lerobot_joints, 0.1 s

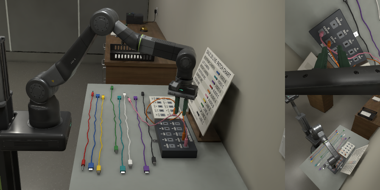R joints 15 48 50 1 82 -77, 659 -225 1052, 0 2 -100, -88 47 1, 22. Torso joints 475. Base. Camera 369 -1478 1664, 9 91 -39, 100 -8 6
{"j1.pos": 15.1, "j2.pos": 48.2, "j3.pos": 50.2, "j4.pos": 1.2, "j5.pos": 81.7, "j6.pos": -77.0, "grip.pos": 20, "t1.pos": 475.4, "forward.pos": 0.0, "left.pos": 0.0, "turn_left.pos": 0.0}

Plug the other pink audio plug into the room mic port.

{"j1.pos": 9.2, "j2.pos": 45.1, "j3.pos": 57.4, "j4.pos": -4.1, "j5.pos": 81.0, "j6.pos": -53.1, "grip.pos": 20, "t1.pos": 475.3, "forward.pos": -0.1, "left.pos": 0.0, "turn_left.pos": 0.0}
